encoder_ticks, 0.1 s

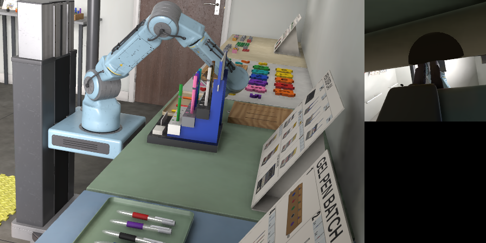R joints 35 44 48 106 -54 111 -11, 416 -23 19, -73 0 -69, 1 -100 0, 8. Torso joints 331. Base. Camera 667 -1573 494, -17 93 -31, 97 21 9
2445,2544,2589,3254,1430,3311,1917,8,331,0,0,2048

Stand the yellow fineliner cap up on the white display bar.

2446,2536,2590,3252,1430,3321,1909,0,331,0,0,2048
